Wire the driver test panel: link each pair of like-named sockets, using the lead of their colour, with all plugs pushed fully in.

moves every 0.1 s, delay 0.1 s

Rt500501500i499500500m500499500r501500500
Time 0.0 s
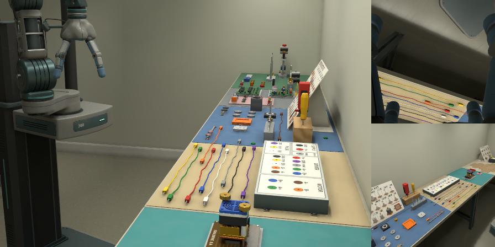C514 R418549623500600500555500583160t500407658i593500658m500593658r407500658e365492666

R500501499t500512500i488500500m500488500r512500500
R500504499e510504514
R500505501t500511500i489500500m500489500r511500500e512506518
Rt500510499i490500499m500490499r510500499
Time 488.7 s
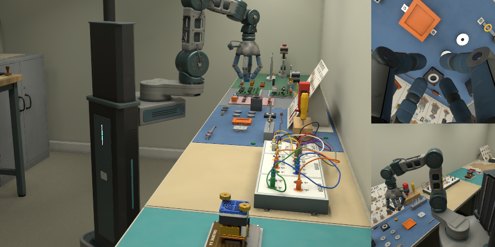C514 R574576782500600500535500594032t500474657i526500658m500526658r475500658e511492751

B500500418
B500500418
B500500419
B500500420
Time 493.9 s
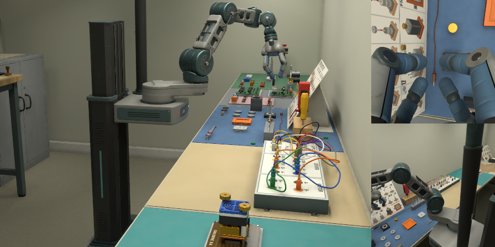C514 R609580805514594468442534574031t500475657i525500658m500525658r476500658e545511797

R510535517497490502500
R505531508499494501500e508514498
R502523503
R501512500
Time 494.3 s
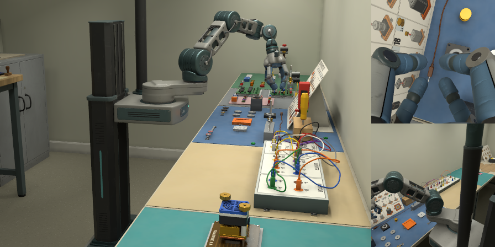C514 R612594811515593466431535564031t500475657i525500658m500525658r476500658e549518799

hold
hold
hold
R500500500
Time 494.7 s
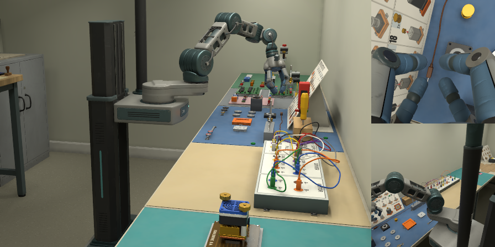C514 R613596812516593466432535564031t500475657i525500658m500525658r476500658e549518799

R499500500
R501504502503501499500
R505512505508504499500
R506517508513506500500
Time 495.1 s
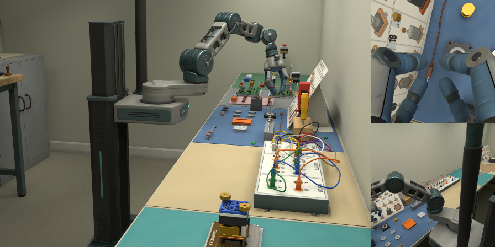C514 R613598813516594469433533566031t500475657i525500658m500525658r476500658e550518795

R506519509515507500500
R505519509515507500500
R505520511515507500500
R506520512515507500500
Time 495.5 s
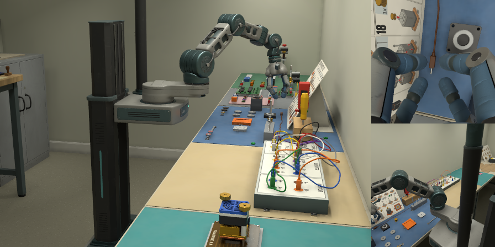C514 R615606817514598486440519578030t500475657i525500658m500525658r476500658e553520784

R506520511515507500500e508509478
R504515508513505500500e506506481
Re503503489
hold
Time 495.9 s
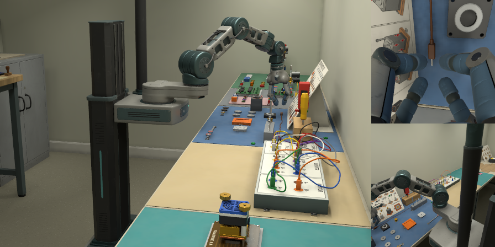C514 R617613821514599503447505585030t500475657i525500658m500525658r476500658e555523778

R500500501
hold
hold
hold
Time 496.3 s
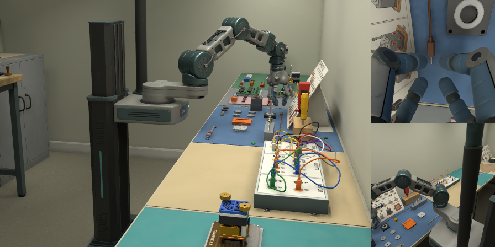C514 R617613821514599504447504585030t500475657i525500658m500525658r476500658e555523778

R501499498
hold
hold
hold
R502511500501500502500
